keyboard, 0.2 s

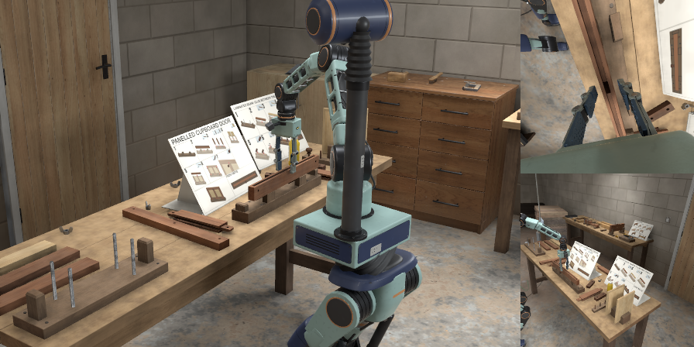R 97 763 2377, 1 100 1, -83 0 55, 48. Base. Camera 905, 0 32 95, 100 0 0

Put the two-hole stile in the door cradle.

> f13 w1
